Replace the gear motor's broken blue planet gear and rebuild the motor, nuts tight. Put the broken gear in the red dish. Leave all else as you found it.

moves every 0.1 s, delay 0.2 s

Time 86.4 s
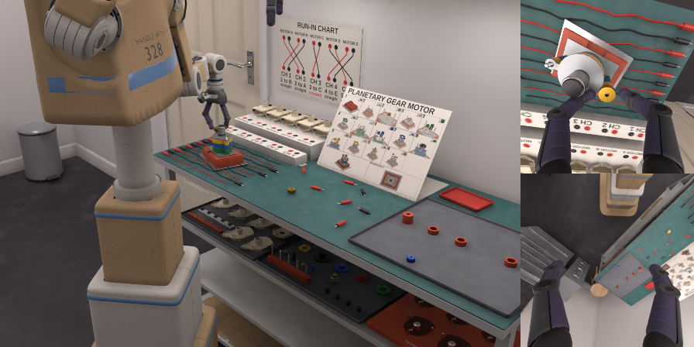C523 R505543548500600500513500599126t500426646i500574647e448484535 L456673752500600500418500558034t500526646i500475646e437614690

Lt500496500i500504500
L499498499500499500500t500498499i500504499
L499498499501497500500t500490497i500516495
L499498499501485500500t500481492i500529487
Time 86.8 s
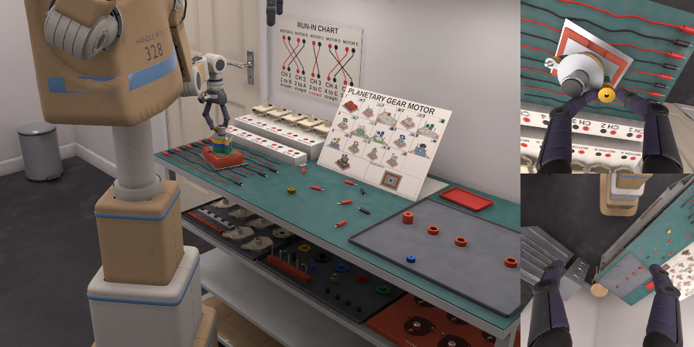C523 R505543548500600500513500599126t500426646i500574647e448484535 L455673752500600500417500556025t500521646i500479646e437614690

L499498499500472500500t500476489i500535481
L499498499500457500500t500478490i500532483
L499498499500445500500i500531485
L499498499500440500500t500481492i500528487
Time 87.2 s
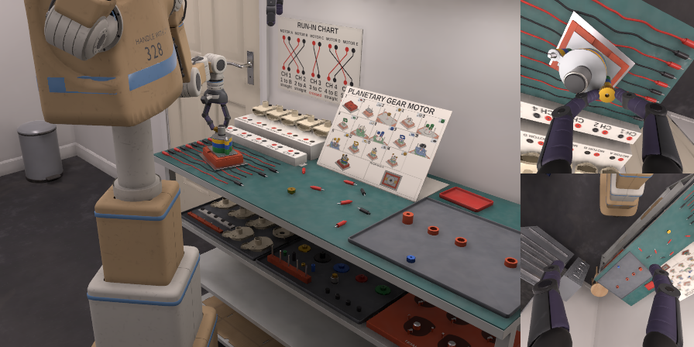C523 R505543548500600500513500599126t500426646i500574647e448484535 L456673751500600500407500538019t500518645i500482646e436614689

L499498499501439500500t500482493i500527488
L499498499501439500500t500483493i500526489
L499498499501438499500i500525489
L499498499501437499500t500484494i500523490
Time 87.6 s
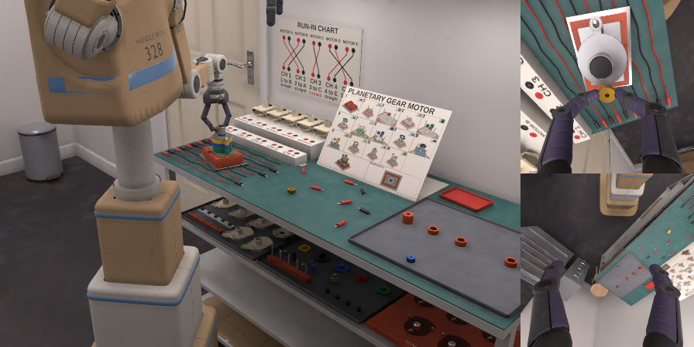C523 R505543548500600500513500599126t500426646i500574647e448484535 L456673751499600500410499457019t500518645i500482646e435615687

L499498499500441500500t500485494i500522490
L499498500500464500500i500521491
L499498500500486500500t500486495
Li500520492
